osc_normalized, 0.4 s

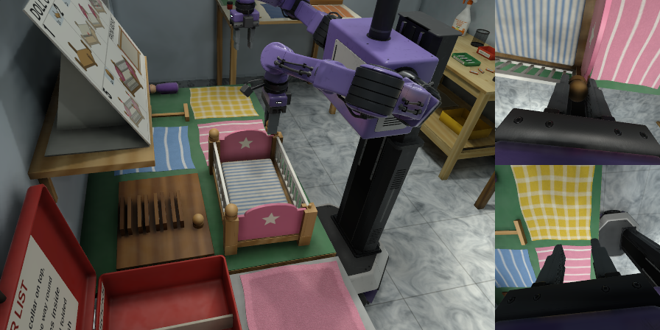R 349 -370 252, 0 0 -100, -100 -9 0, 43. L 378 55 174, 1 0 -100, -8 -100 0, 28. Base. Camera 734 933 793, -24 -73 -63, -96 27 5

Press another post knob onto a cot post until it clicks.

[0.000, 0.000, 0.000, 0.000, 0.000, 0.000, 0.08, -0.109, -0.049, -0.072, 0.000, 0.000, 0.000, 1.00, 0.000, 0.000, 0.000]
